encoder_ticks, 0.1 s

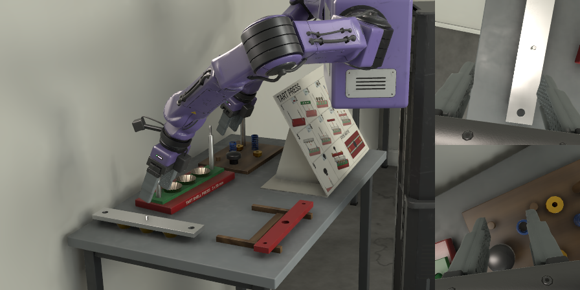R joints 97 77 46 132 9 84 89, 403 -347 108, 39 -31 -87, -63 -77 -1, 44. L joints 107 54 46 112 55 45 35, 525 221 133, 39 -16 -91, -37 -93 0, 74. Torso joints 829. Base. Camera 234 1738 723, 9 -95 -30, -100 -8 -4
3157,2925,2569,3554,2145,3005,3062,44,3262,2666,2571,3322,2676,2560,2448,74,829,0,0,2048

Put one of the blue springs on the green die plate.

3141,2936,2555,3550,2116,3022,3103,44,3262,2665,2571,3322,2675,2561,2448,74,829,0,0,2048
